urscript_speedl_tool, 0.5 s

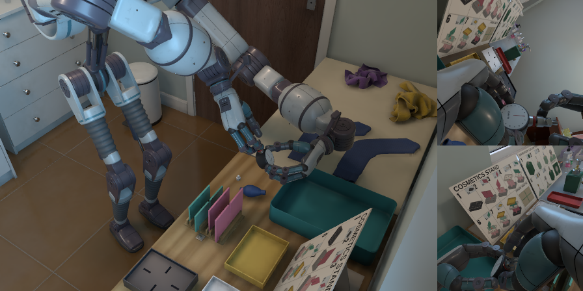R 109 793 950, 59 80 -1, -16 11 -98, 35, tips 21 31 153, 33 86 154, 9 86 155. L 157 857 935, -100 1 7, 7 -26 96, 47, tips 22 -23 153, 29 -93 155, 5 -89 154. Camera 1769, 0 65 76, 100 0 0

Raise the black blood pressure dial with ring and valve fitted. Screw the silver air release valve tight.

speedl(in_tool([-0.001, 0.002, -0.001, 0.00, 0.00, 0.00]), a=5) # right
rq_move(218) # right
set_thumb([0.000, 0.013, 0.000]) # right
set_index([0.000, -0.012, 0.000]) # right
set_middle([0.000, -0.015, 0.000]) # right
speedl(in_tool([0.000, 0.000, 0.000, 0.00, 0.00, 0.00]), a=5) # left
rq_move(186) # left
set_thumb([0.000, 0.000, 0.000]) # left
set_index([0.000, 0.000, 0.000]) # left
set_middle([0.000, 0.000, 0.000]) # left
